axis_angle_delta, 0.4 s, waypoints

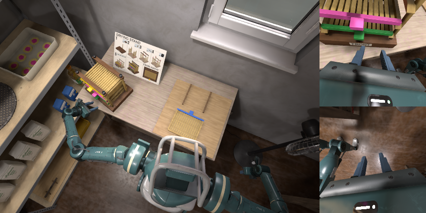R 268 -470 478, -8 8 -99, 31 -95 -10, 36. L 259 698 593, 70 -27 -66, -39 -92 -5, 45. Base. Camera 6 66 1850, 33 14 -93, 40 -92 0

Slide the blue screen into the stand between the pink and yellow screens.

right position: 0.0 0.0 0.0
left position: -3.5 -10.4 2.5; rotation: 0.31 -0.04 -0.95 22.4; gripper: 4.9
base: 0.0 0.0 0.0
